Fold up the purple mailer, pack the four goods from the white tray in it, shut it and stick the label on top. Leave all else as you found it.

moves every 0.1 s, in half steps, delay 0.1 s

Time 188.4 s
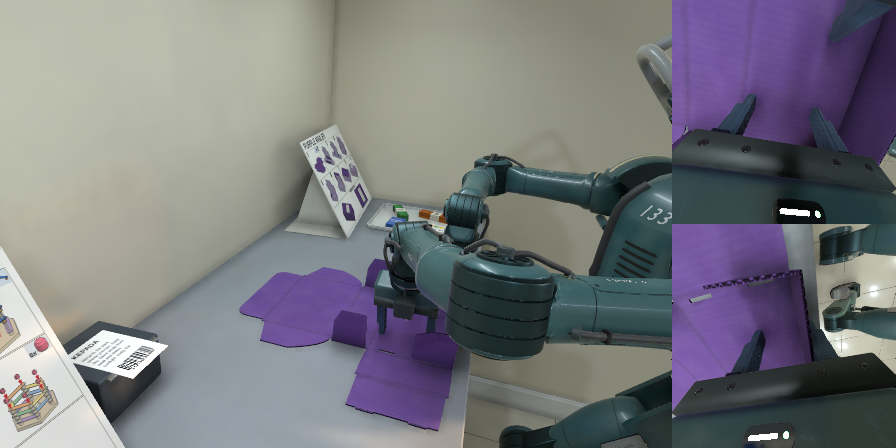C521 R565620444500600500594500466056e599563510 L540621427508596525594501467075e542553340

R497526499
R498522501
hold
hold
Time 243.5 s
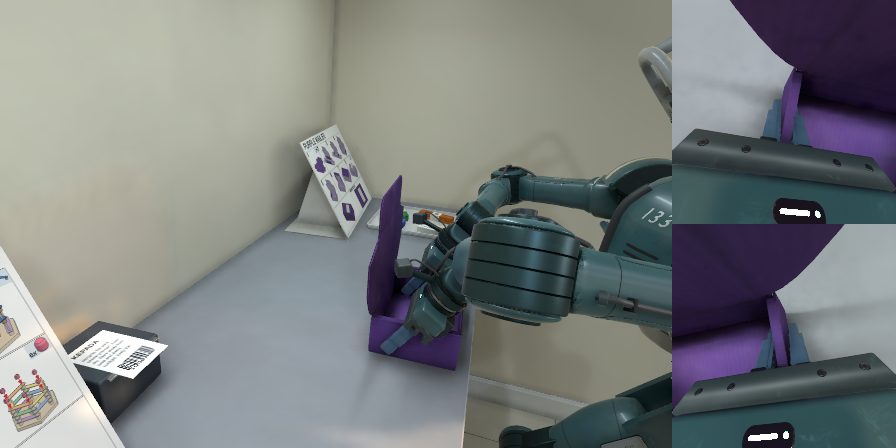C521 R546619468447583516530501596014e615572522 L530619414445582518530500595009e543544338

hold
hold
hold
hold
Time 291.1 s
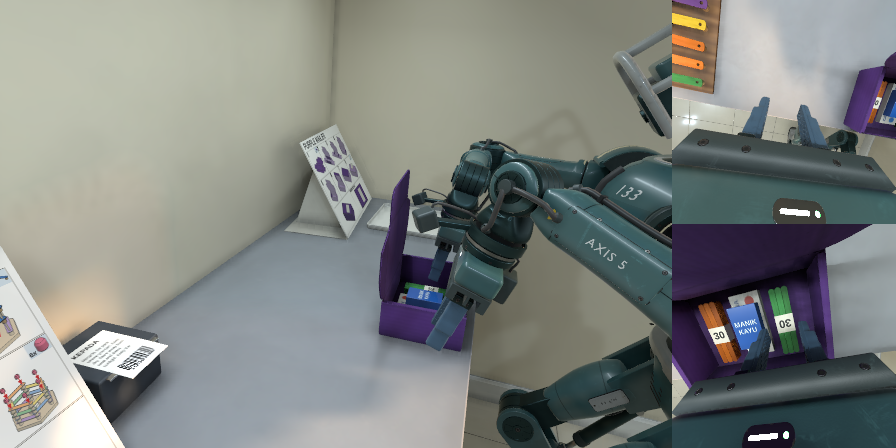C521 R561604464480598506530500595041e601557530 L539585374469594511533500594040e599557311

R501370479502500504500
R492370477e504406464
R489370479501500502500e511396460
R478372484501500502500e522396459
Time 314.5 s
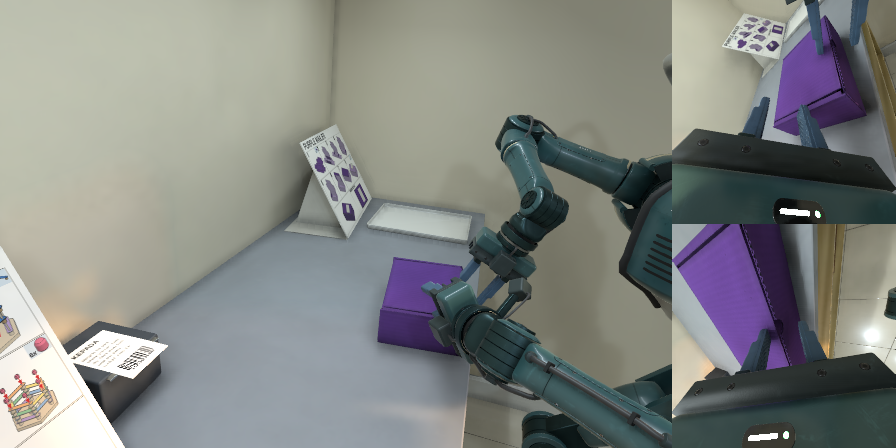C521 R570607440455588513585547476040e609539504 L547595414479524595545589488040e598576299

R500504500
hold
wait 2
R503476501500498496500 L497488479489492483500
R505448502498494492500 L495476458477484467500
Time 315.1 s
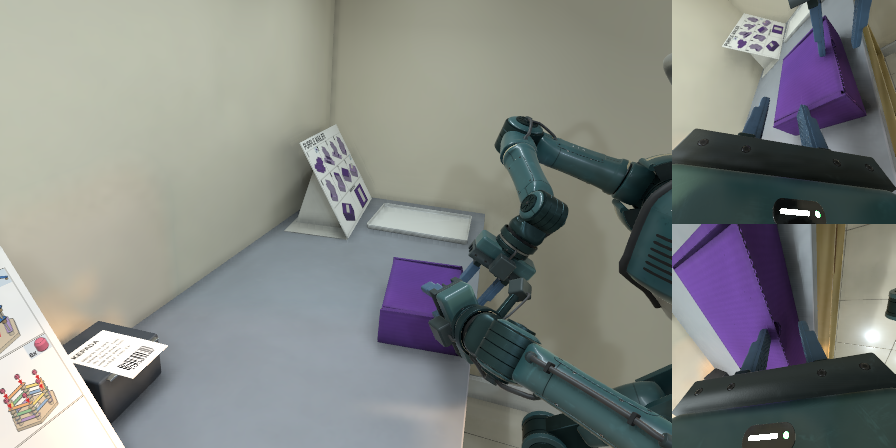C521 R570608440454588513585547476040e609539504 L547595414479524595545589488040e598576299

R504436513498486492500 L486466444470476461500
R502446528502480490500 L476468443465472459500
R496456546504470489500 L457468448464468462500
R491468578506452486500 L421474470466468476500
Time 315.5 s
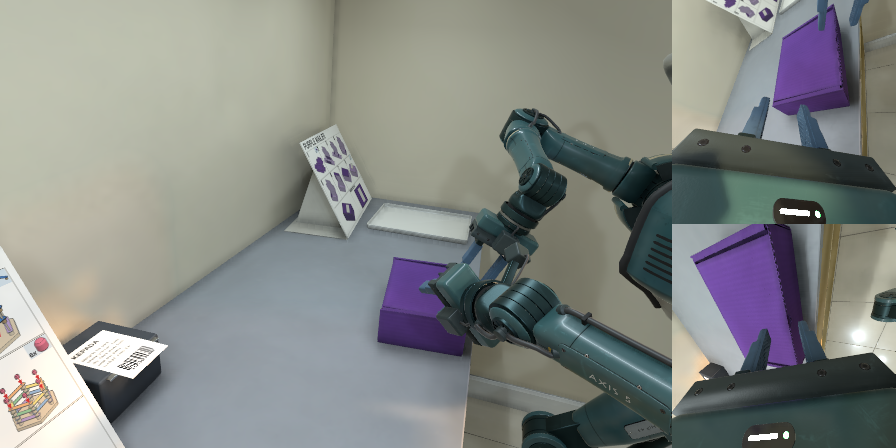C521 R571597443459591509589542483040e613535509 L544589404475547585568571481040e600566296

R486478607509436482500 L389484496469470495500e422492558
R485484623513428480500 L370492517470472508500e411490577
R486484625513424480500 L365492524471476514500e414488584
R486484625513424480500 L364494527472476516500e419486593
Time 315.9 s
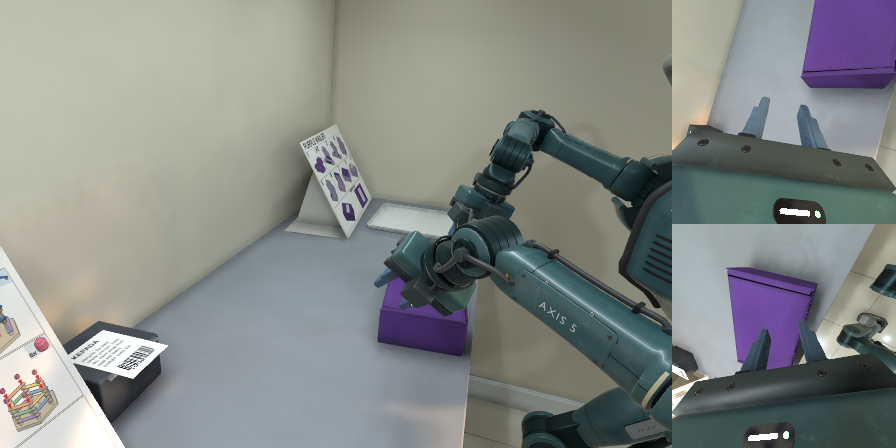C521 R569591463468595500592531524040e626538527 L523585401462566565577561483040e587563306

R486484627513424480500 L364496527472476516500e428484598
R487482629513424480500e522508518 L364494527473476518500e436480605
R486482627513424480500 L366494526473478518500e444478614
R487484624513426480500 L369496524474478515500e452476624
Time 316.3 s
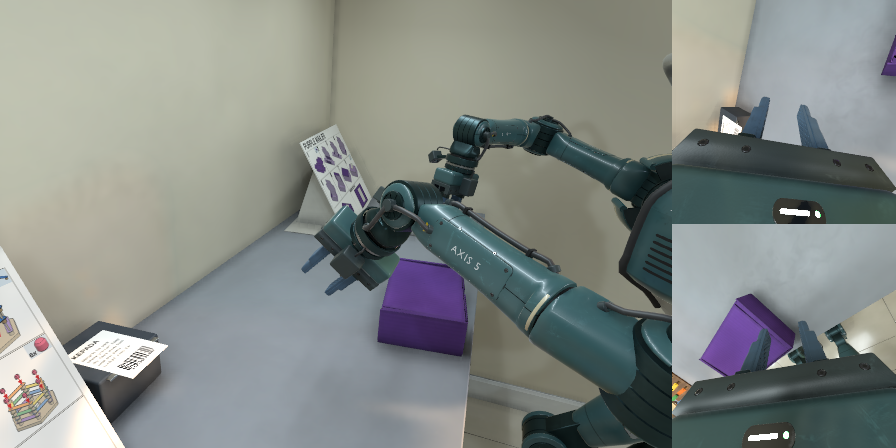C521 R566587490484599495569515571040e636541535 L495583406445572543573566483040e572560326

R489486614512434483500 L380496523476480514500
R492490588511448486500 L409496520482484513500
R493492559509466491500 L441500516487490509500
R497496526505482496500 L470500508494496505500
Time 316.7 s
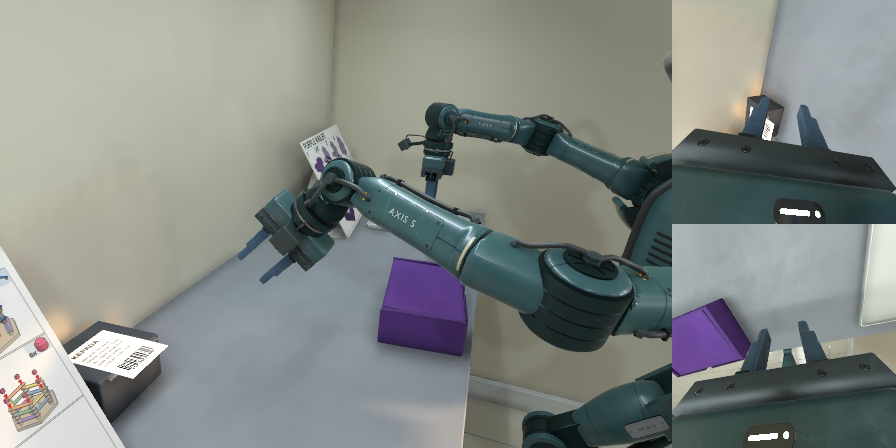C521 R564584513498600497531503595040e636542536 L471582410434572522569570481040e564555351

hold
R499500498
hold
hold
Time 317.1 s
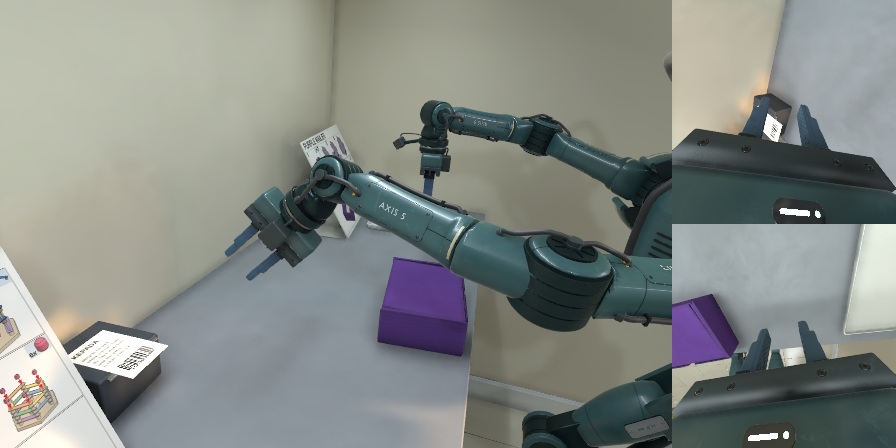C521 R564584516500600499523501597040e635542535 L467581411432571519568571481040e564555356

hold
R500500500 L503502501
hold
hold
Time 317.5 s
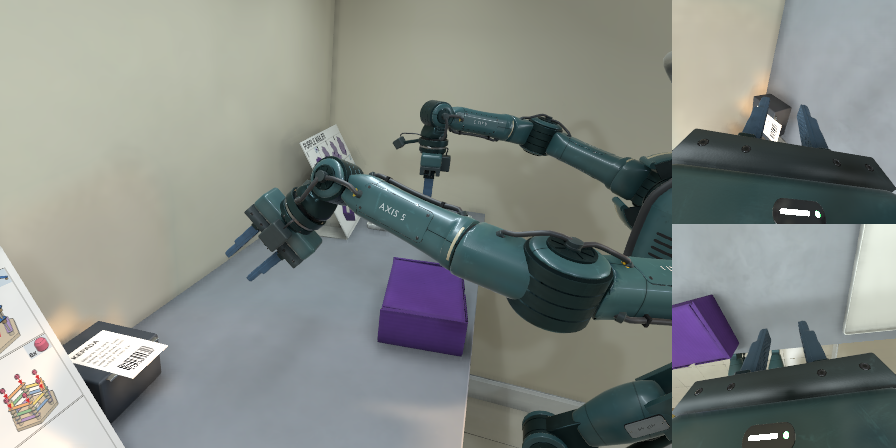C521 R563584516500600499523501597040e635542535 L467582411432571519568571480040e564555356

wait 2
B500504500
B500511500
B501518501
B501524501
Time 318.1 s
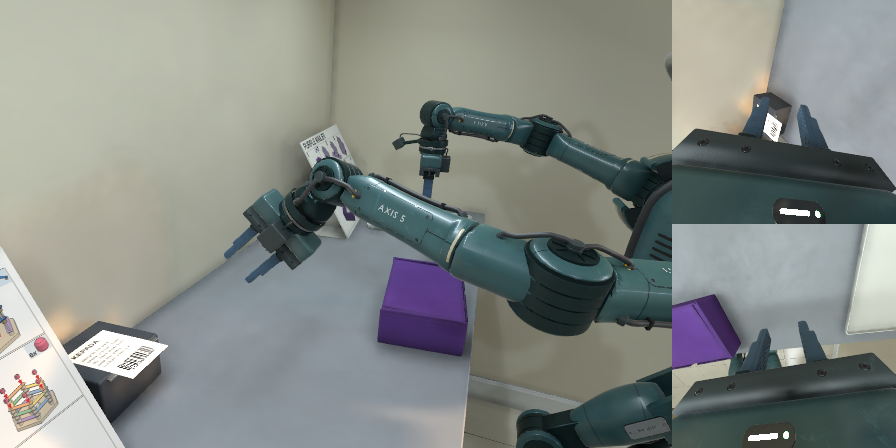C521 R563584514500600499523501597040e635542533 L467582408432571519568571480040e563555354

B501528500
B501532500
B501534501
B501535501
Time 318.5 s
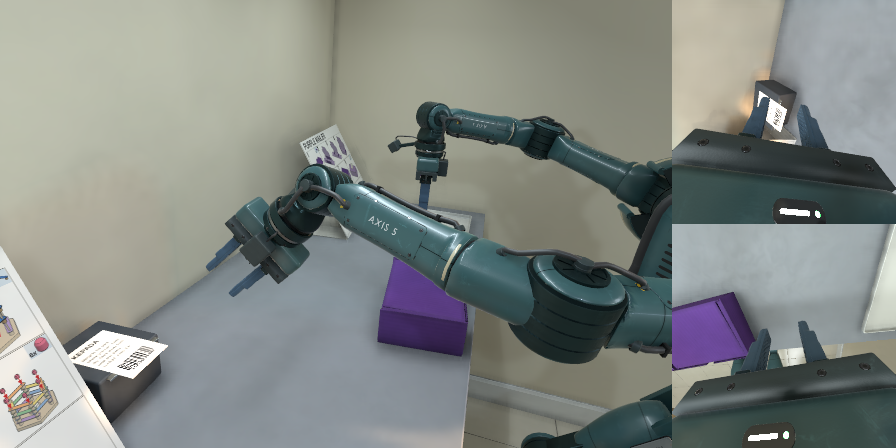C521 R558584500500600499523501597040e629542519 L462582394432571519568571481040e558555339

B501535500
B501534500
B501530501
B501526501
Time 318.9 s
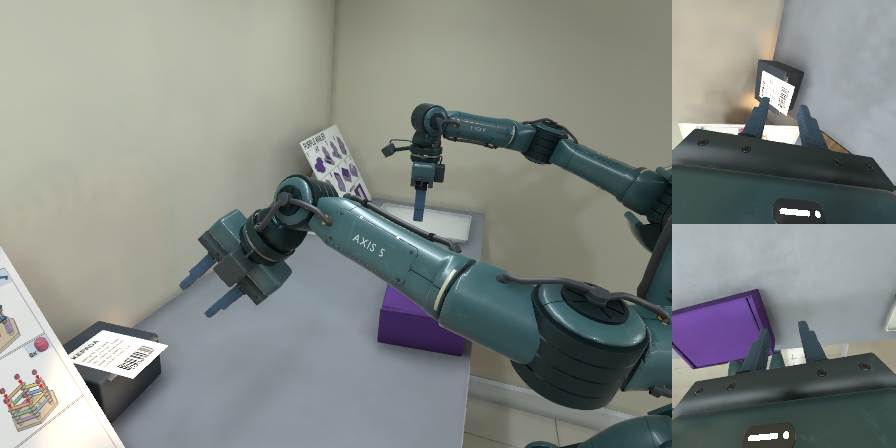C521 R553584488500600499523500597040e625542509 L458582382432571519568571481040e554555329

B501520500
B501515500
B500508500
hold
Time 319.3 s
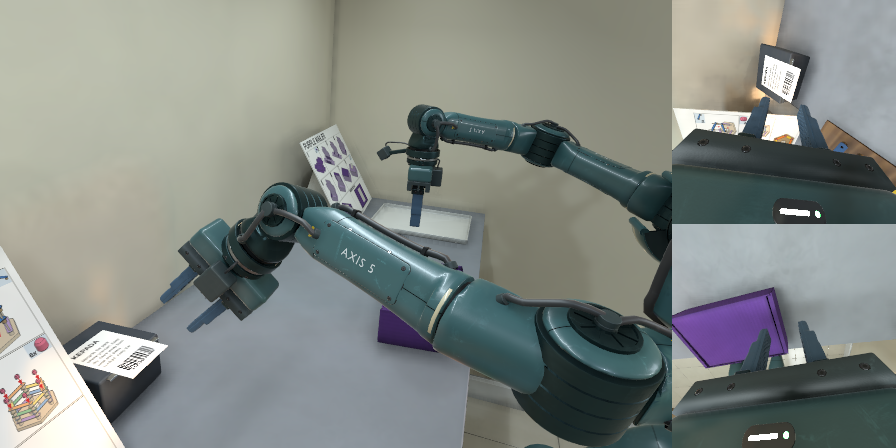C521 R550584480500600500523500597040e622542499 L455582374432571519568571481040e551555319

hold
hold
hold
hold
hold
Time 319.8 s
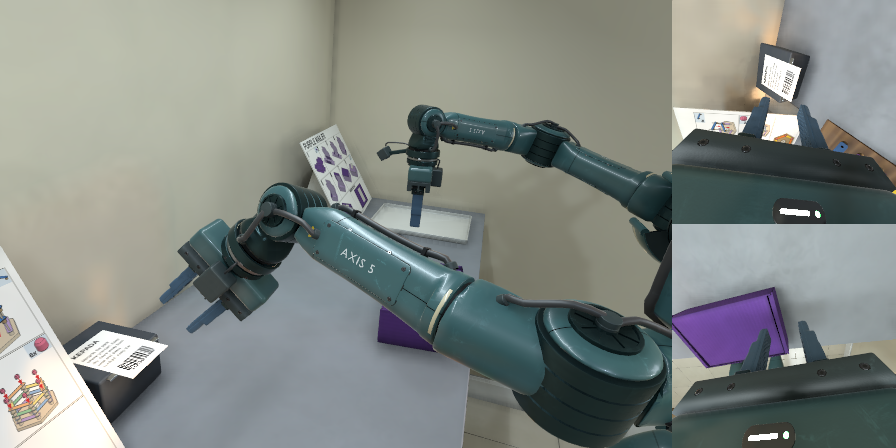C521 R550584480500600499523500597040e622542499 L455582374432571519568571481040e551555319

L500522504500500500490
L499544507
L500550509
L501540506
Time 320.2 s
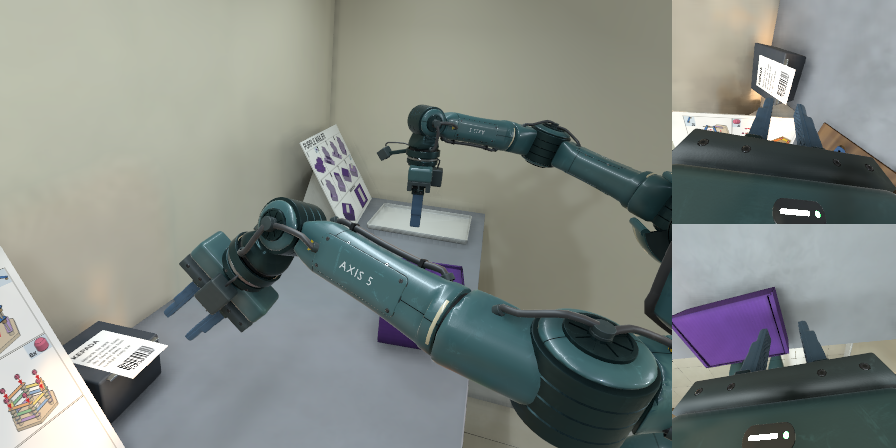C521 R550584480500600499523501597040e622542499 L455588375432571519568570481030e551557320

L500522504
hold
hold
hold
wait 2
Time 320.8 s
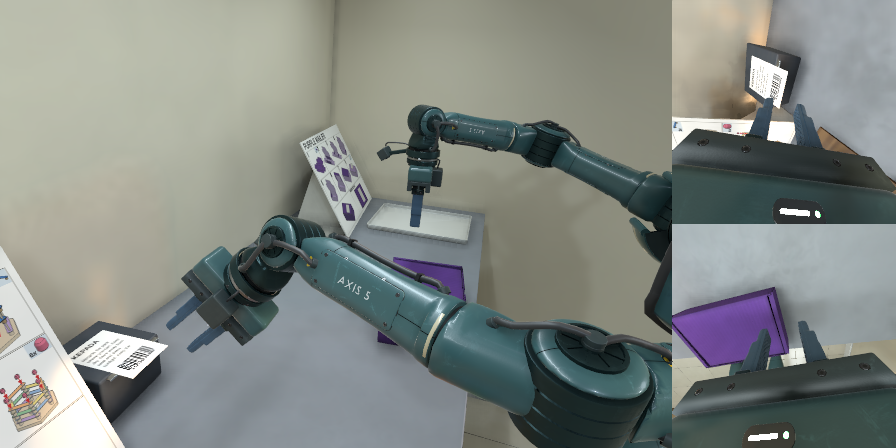C521 R550584480500600499523501597040e622542499 L455592376432571519568571481030e551560320

L501498497
hold
L499498498
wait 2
R500500500500500500460 L489518501505500515500
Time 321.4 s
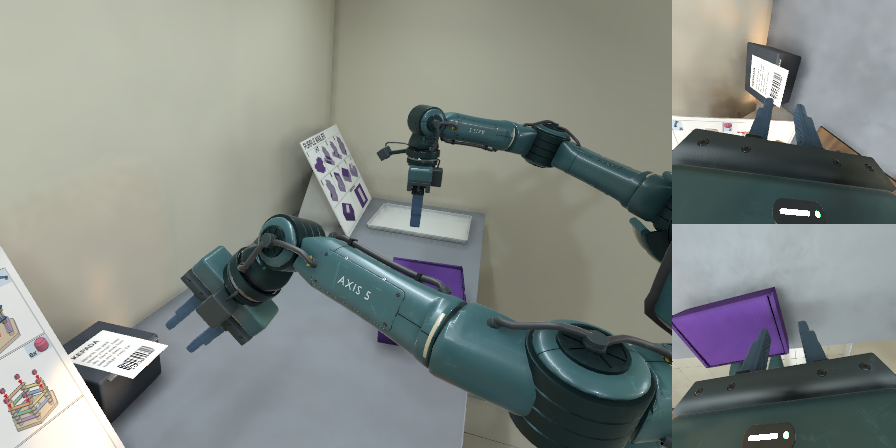C521 R550584480500600499523501597040e622542499 L455591376432571519568571481030e551559320

L479536502509500529500
L471550501511500537500
L469542504511500537500
L469532509509502527500
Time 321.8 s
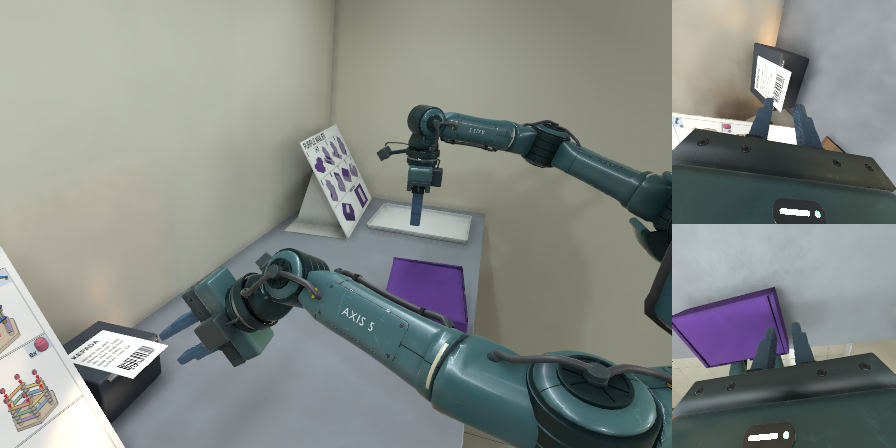C521 R550584480500600499523501597018e622542499 L451597376421557522555582485030e552566316

L467520509505502515500
L467510509503500510500
L467508509501500506500
L467506509500500504500
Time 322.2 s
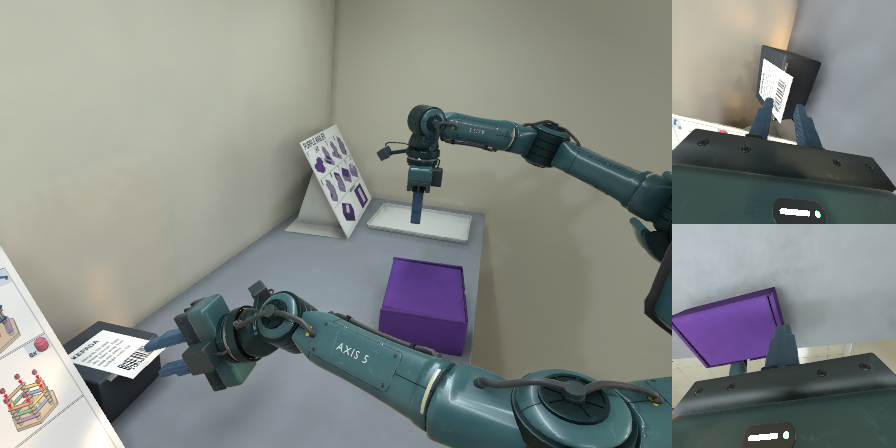C521 R550584480500600499523501597000e622542499 L444602378414545525543589488030e552571320

L471506509502500504500
L483504506
hold
L499500498
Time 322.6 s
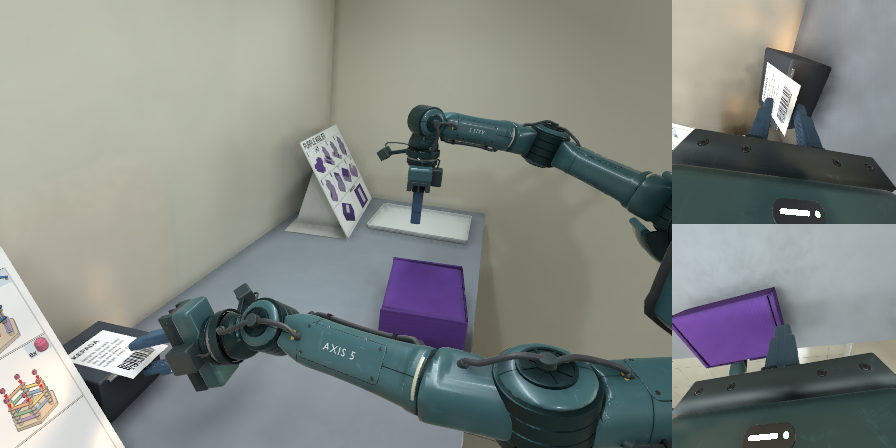C521 R550584481500600499523500597000e622542499 L439604379413542525541591489030e552572329

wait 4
R502498499
hold
hold
hold
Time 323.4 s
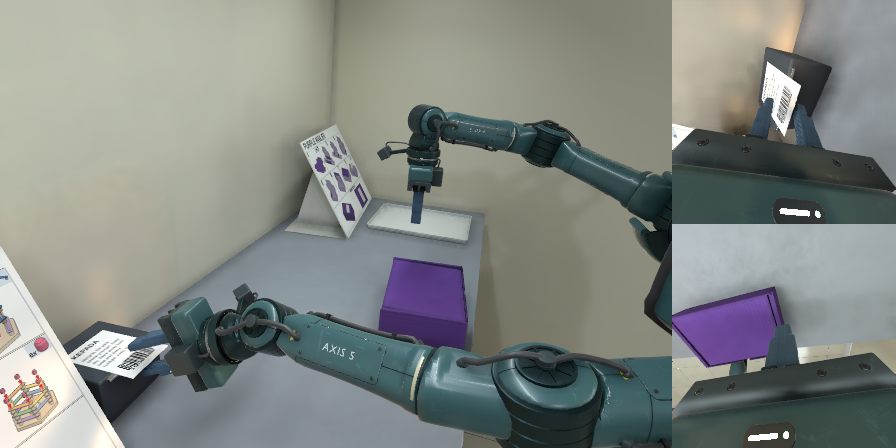C521 R551584480500600499523500597000e622542499 L439604379413542525541591489030e552572330

L500500500500500500470
hold
hold
hold
hold
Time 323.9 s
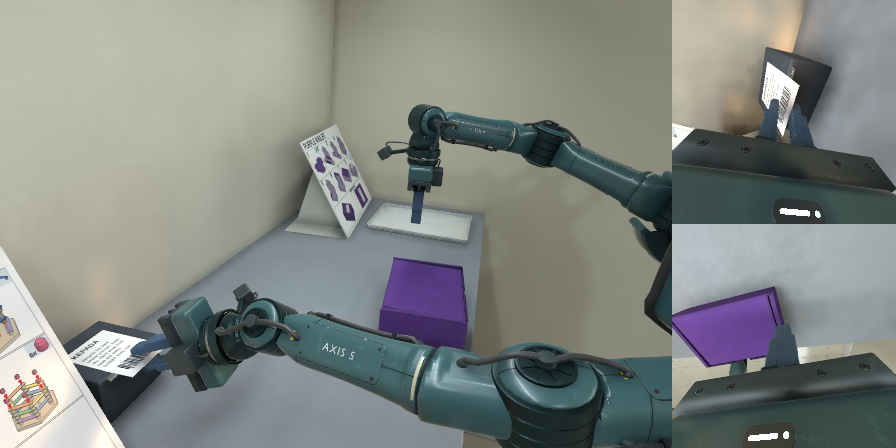C521 R551584480500600499523501597000e622542499 L439604379413542525541591489011e552572330

hold
R498502501
hold
L504510498
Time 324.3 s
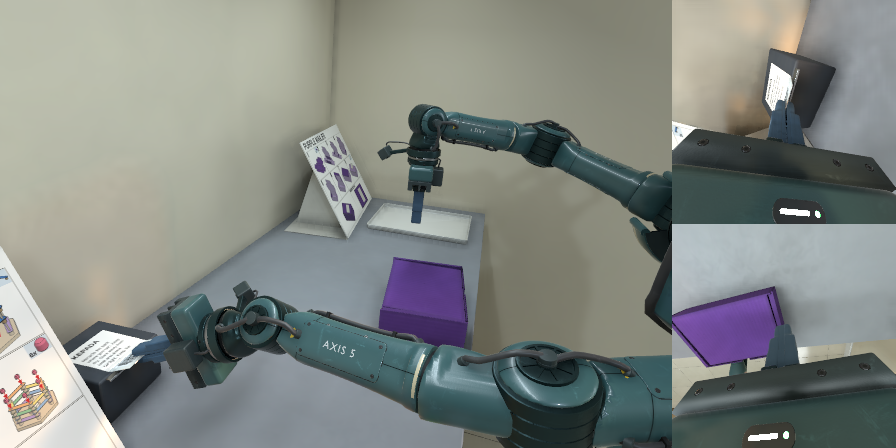C521 R551584480500600499523501597000e622542499 L438602379412541525539591489000e552572330

L507498497
R500500500 L512484497
L522464494497500495500
L531446491498500492500
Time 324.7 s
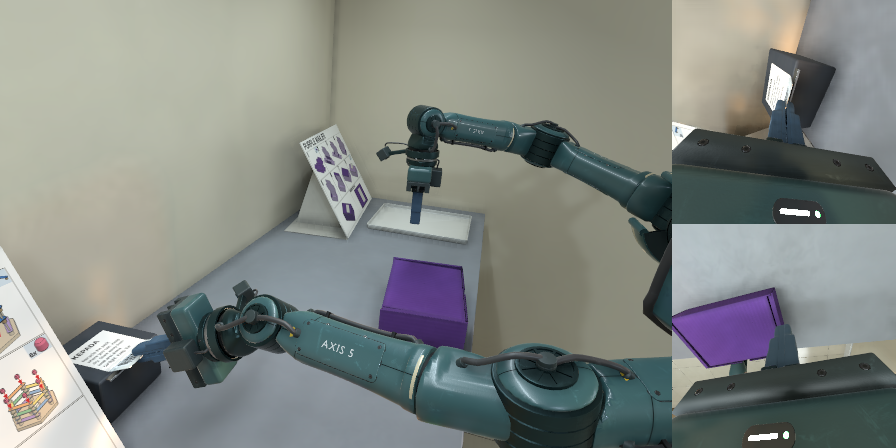C521 R550584481500600499523501597000e622542499 L439601379413542525540591488000e552571328

L531440490497500488500e496454460
L531434491494500483500e499450471
L527430491493500477500e497448495
L520434495493500472500e499450521
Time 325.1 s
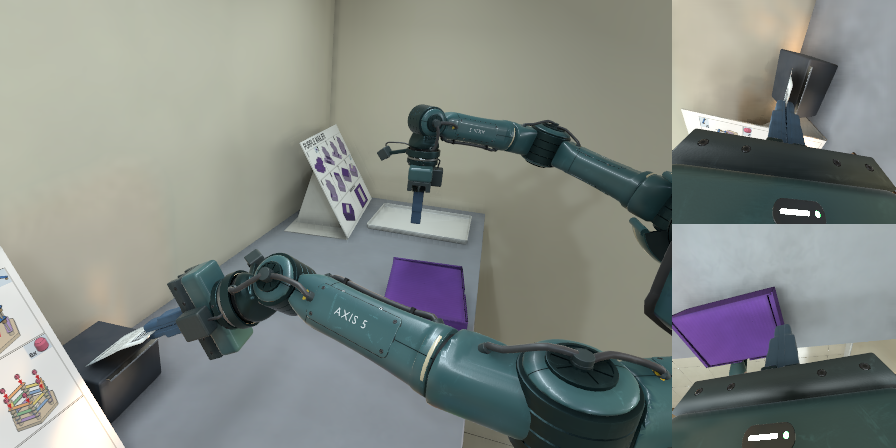C521 R551584480500600499523501597000e622542499 L445589377416549524547587486000e551563319

L519444498491500473500e498452532
L525458497492502475500e502458521
L550472489496502482500e502474472
L577488480497500490500e509492422
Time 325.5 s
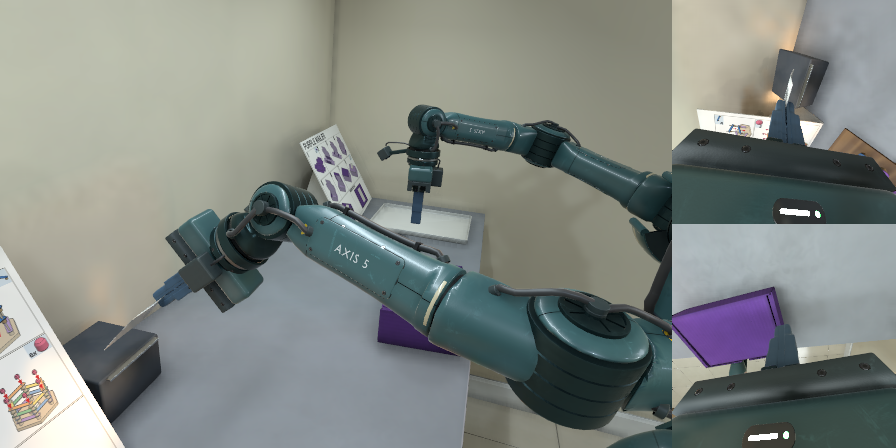C521 R551584481500600499523501597000e622542499 L450577376427565521562576482000e551553323

L596496473497500495500e517498398
L607498473497500495500
L614496474499500494500
L614498474498500492500
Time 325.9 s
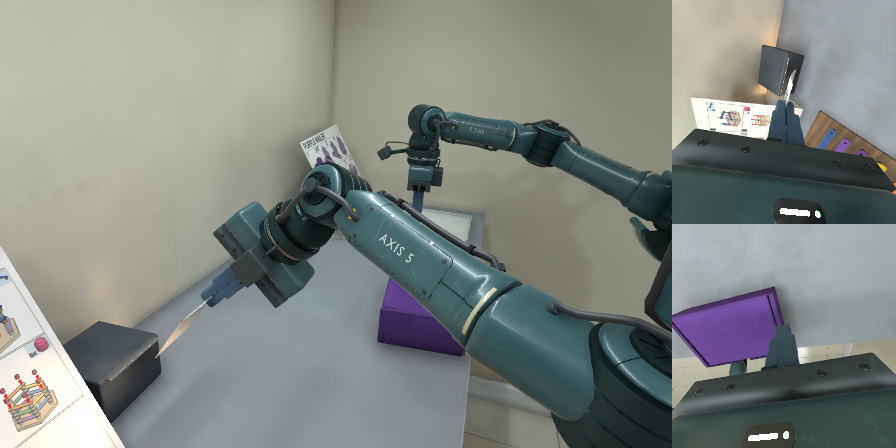C521 R551583480500600499523501597000e622541499 L469574372431569520566572480000e554552305

L613498472498502492500
L614498474497502495500
L615496476497502495500e531492445
L612496479499500494500e530488452
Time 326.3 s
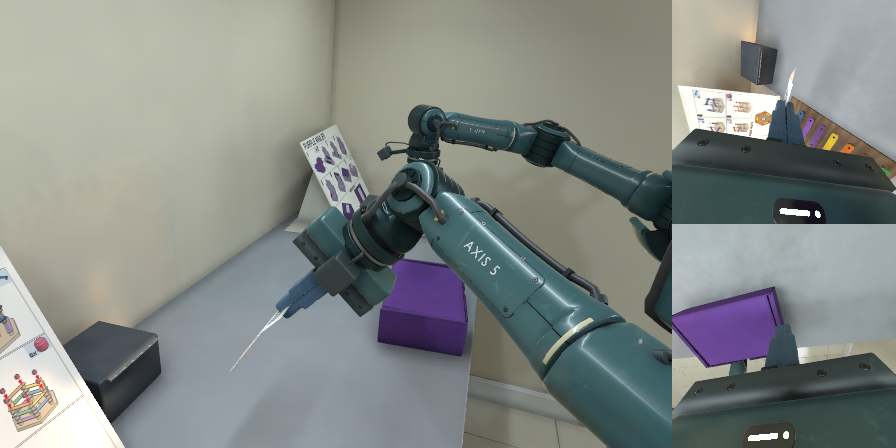C521 R551584481500600499523501597000e622541499 L493574366434572520569569479000e560552290

L612500492
L612502510
L603504539500500500500
L589504564500498504500
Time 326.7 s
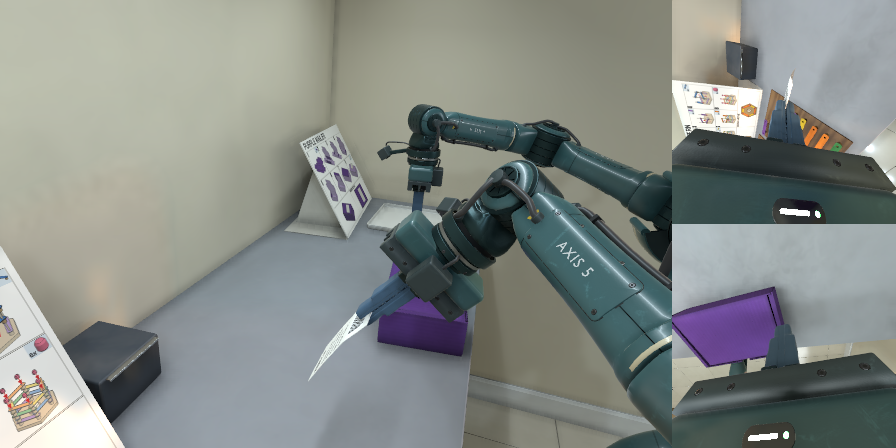C521 R551584480500600499523501597000e622542499 L516573365436574520571567478000e565550283

L570506586501498506500
L556508597502498508500e457478599
L548510603504498509500e462478614
L544510605503498512500
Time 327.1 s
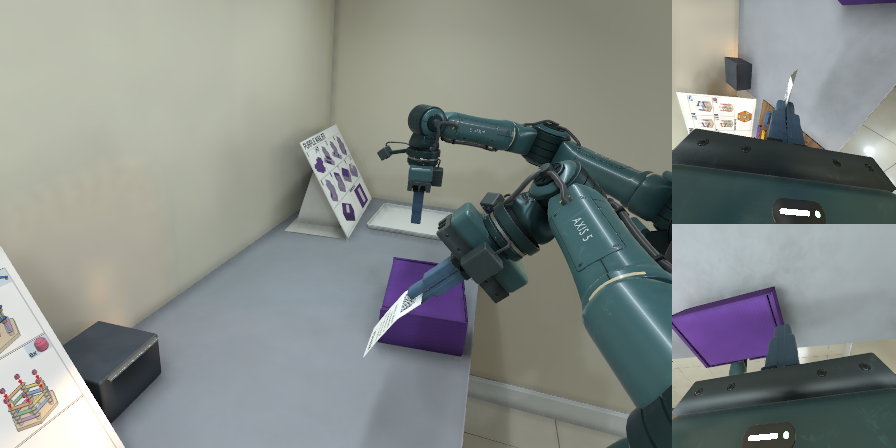C521 R551584481500600500523500597000e622542499 L532574381433571519568570479000e558547298

L542510606503498512500
L541510607503498512500
L541508607505498511500e501488626
L542508606505498511500e517468623
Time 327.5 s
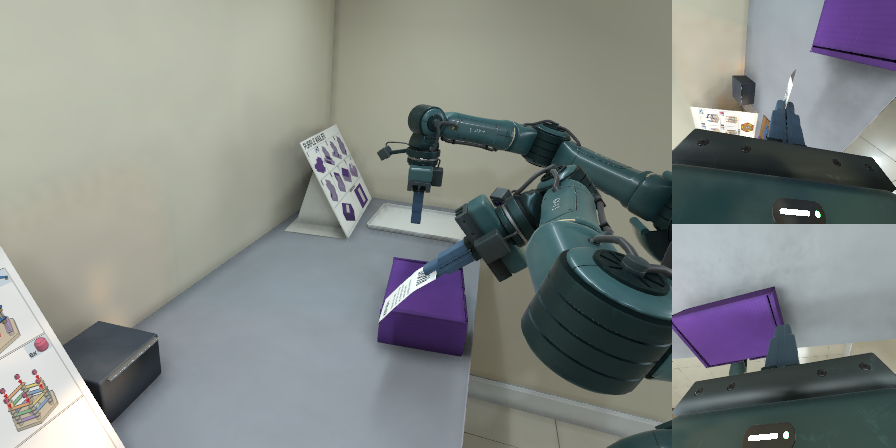C521 R551584481500600499523500597000e622542499 L542577407426565519562576483000e553544331

L543508603503498512500e527470620
L542508604503498510500e532488618
L541510602503498510500e540502614
L540510601503498510500e545508607
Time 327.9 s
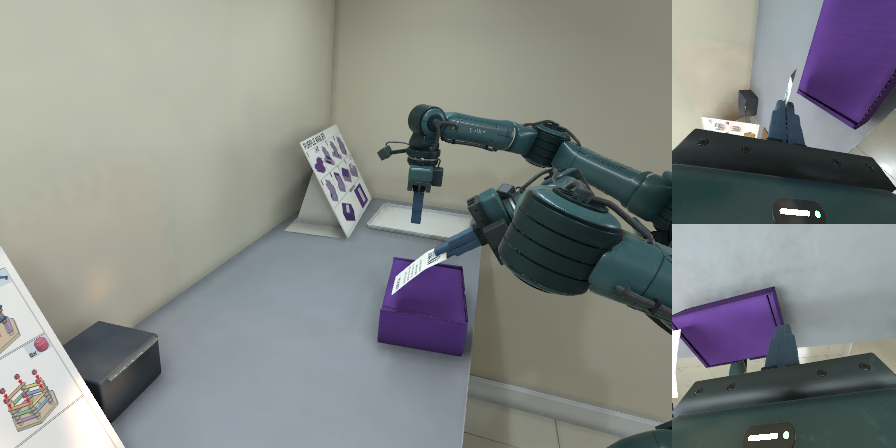C521 R551584481500600499523500597000e622542499 L551578429421558519557581486000e559540356

L534506584504498509500e545506587
L525504561503500507500
L514502533502500504500
hold
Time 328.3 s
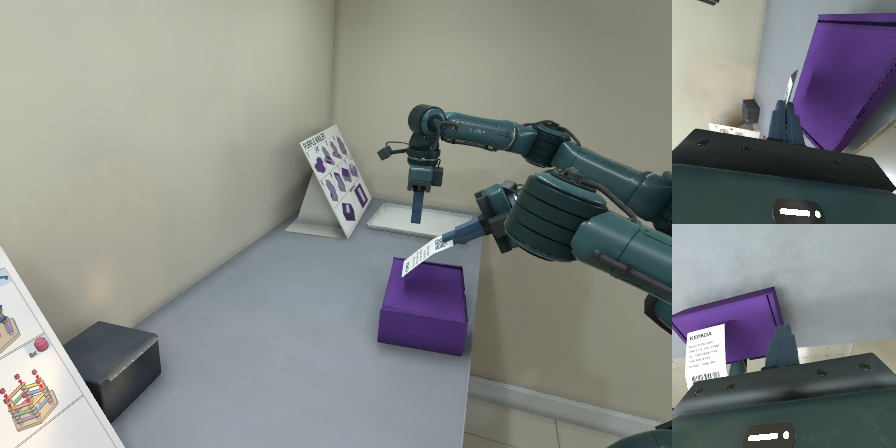C521 R551584481500600499523501597000e622542499 L557580444417553519552585488000e566541369

L501500502
hold
L500502500
R496504491 L498512501502502508500
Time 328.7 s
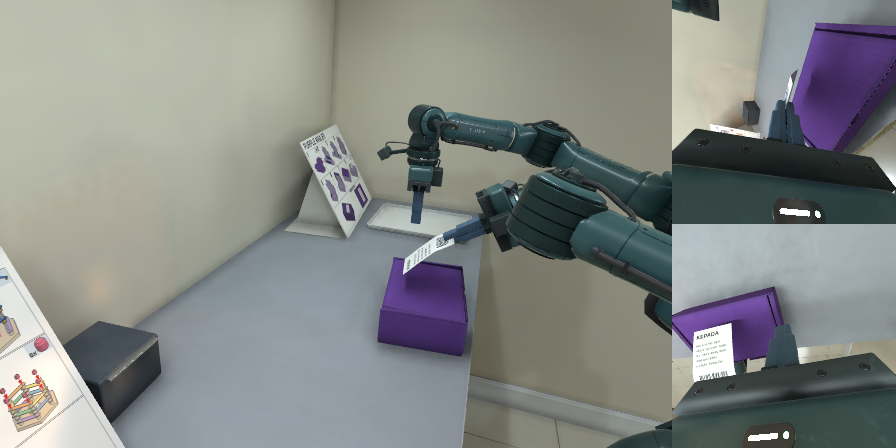C521 R551584480500600499523500597000e622542499 L558580446417553519552585488000e567541370

R490508480 L497526499505502520500
R483514466 L500534500507500528500
R479518457 L502536499507500528500
R476522450 L502538499505500520500
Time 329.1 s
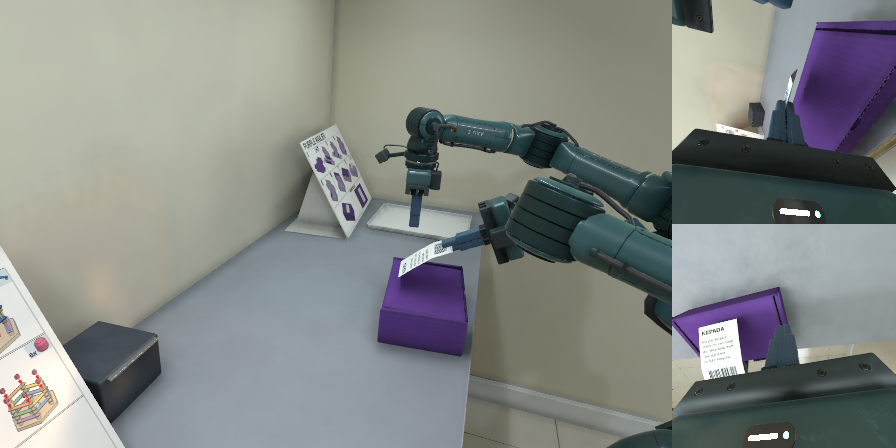C521 R548586475500600499523500597000e618542497 L558585446411540521539592491000e569544374

R471524445 L502540499
R469526441 L502538499
R471526441501500502500 L504532500
R477528442 L508528498
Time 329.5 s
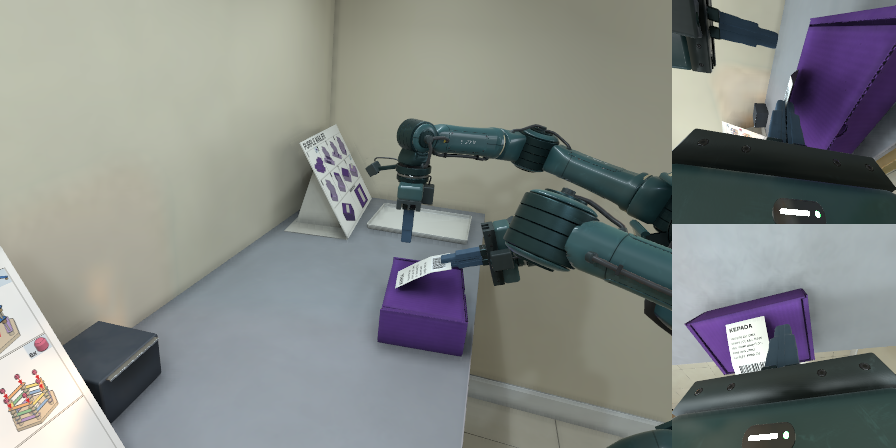C521 R543590465500600500523500597000e612544493 L558593445408534521533594493000e569548375

R484528443 L510524497
R493530450 L510524497
R503530461 L510524497
R507528472500500500500 L510522497
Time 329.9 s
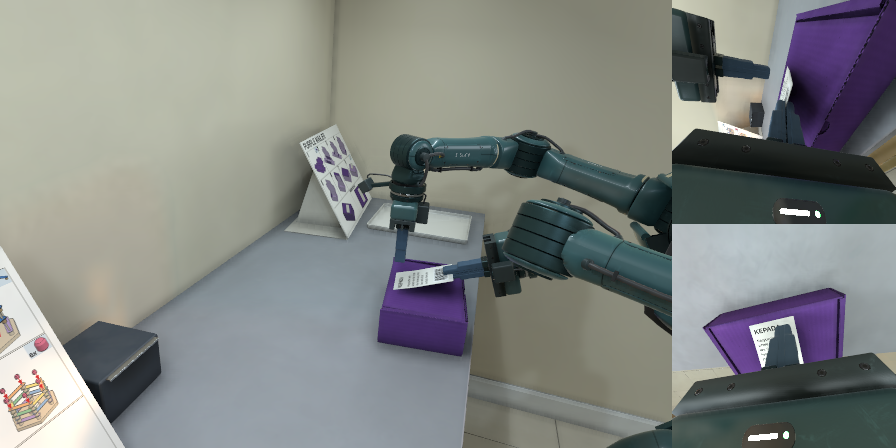C521 R540596454500600500523500597000e606546487 L560598445408534521533594493000e570551377

R506526484 L508520498
R505524491 L504512500
R503522496
R502520499e501502502
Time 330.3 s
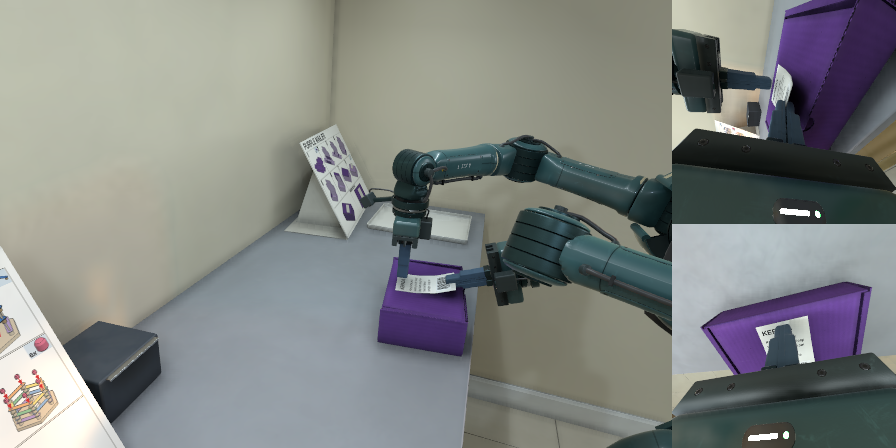C521 R541602449500600500523500597000e606549487 L561602445408534521533594493000e570554378

R503518501 L500502500
R500510500
hold
L500500500
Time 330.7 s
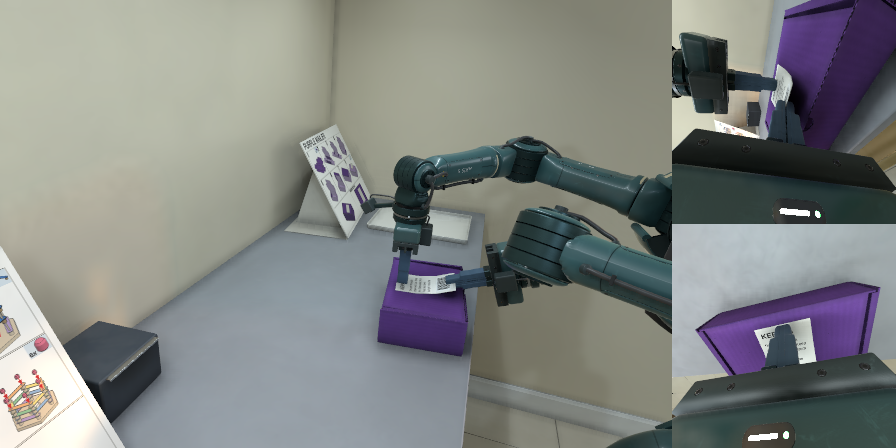C521 R541604449499600500523500597000e606548487 L561602445408534521533594493000e570554378

hold
L500500500500500500514
L500498500500500500512
L500494500
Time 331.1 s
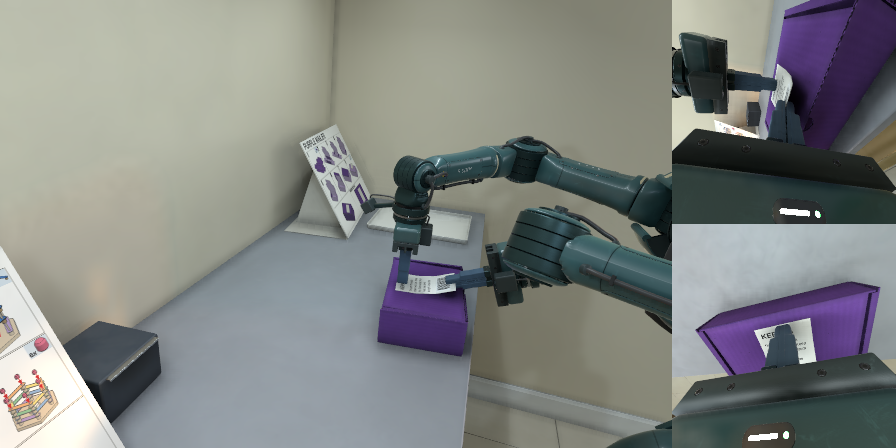C521 R541604449499600500523500597000e606548487 L561602445408534521533594493000e570554378

L500492500
L502492499
L520496495498500496500e508490507
L544498490497500495500e509496509
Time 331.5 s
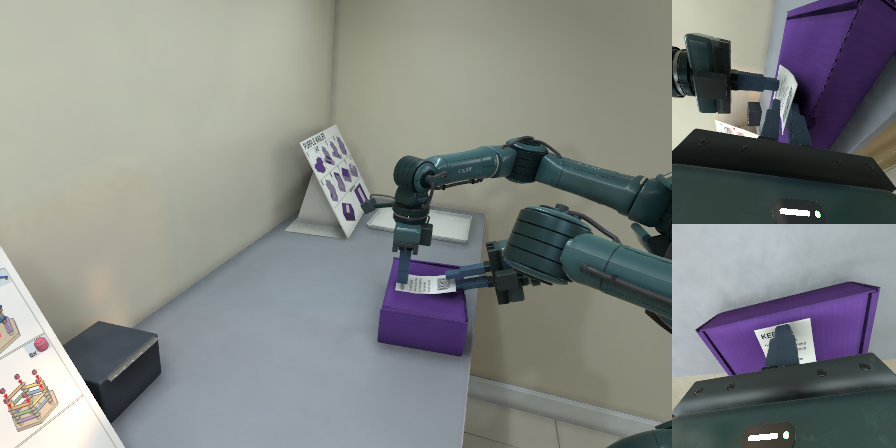C521 R541604449499600500523500597000e606548487 L562601444408534521533594493012e571552378

L552502488497500490500e510504511
L546512489497500488500
L532532493497500490500
R503510501 L521548497498500492500
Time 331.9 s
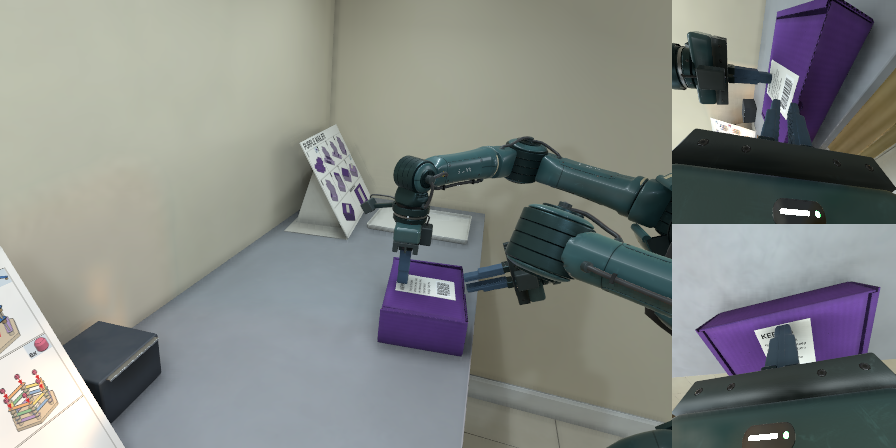C521 R541604449499600500523500597000e606549487 L571601442411540521539592491012e572553380

R521510497 L504548498
R544510490 L488536503
R562510486 L487520504
R565510487 L490512503499500498500
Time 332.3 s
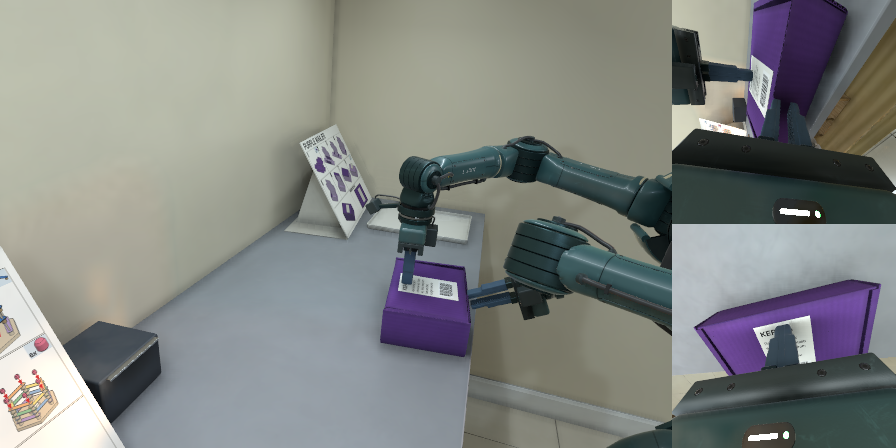C521 R545604448499600500523500597000e608548489 L573610442412543520542590490013e573559381

R563508487
R565508487
R562506486
R554506487e524490517
